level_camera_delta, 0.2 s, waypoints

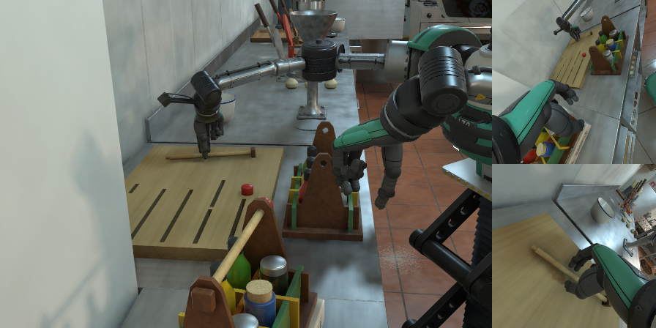R -125 498 1376, 2 100 0, -10 1 99, 28, tips 15 26 124, 24 69 126, 6 68 125, -9 40 66, -21 39 59. L 164 337 733, -4 100 6, 59 8 -80, 40, tips 15 -19 124, 24 -75 126, 7 -75 125, -10 -41 66, -21 -39 59. Base. Camera 549, -1 36 93, 100 3 0

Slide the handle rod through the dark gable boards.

R500505499500499500501t500499500i500501499m500500500r499500500l500500499 L499500500500500500501t500500500i500500500m500500500l500500500 B500500500
